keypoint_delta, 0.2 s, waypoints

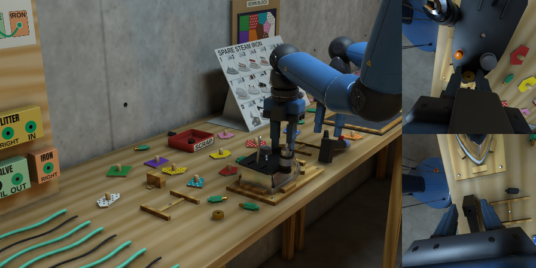R 343 441 1286, -17 96 -20, -76 0 65, 48. L 203 444 1184, 0 100 0, -84 1 54, 31. Base. Camera 536, -1 33 95, 100 2 0

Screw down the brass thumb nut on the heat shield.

R500500500 L499500500508500477495501524 B500500500
